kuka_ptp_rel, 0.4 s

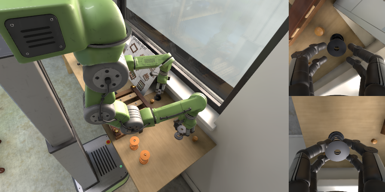R joints 17 -12 40 76 131 132 23, 445 -312 141, 0 0 -100, -1 100 0, 22, tips 19 -18 145, 18 20 145, -18 21 145, -18 -18 145. L joints -19 20 21 50 144 111 28, 556 34 104, 0 0 -100, 70 71 0, 46, tips 18 31 146, 18 -31 147, -18 -31 147, -18 31 147. Torso joints 820. Base. Camera -32 -522 911, 42 51 -75, 83 -54 9

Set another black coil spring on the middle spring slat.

R: GRIP(7.6)
L: PTP_REL {A1 -0.29, A2 0.82, A3 -1.58, A4 -0.94, A5 0.73, A6 -2.52, A7 1.54}
L: GRIP(45.7)
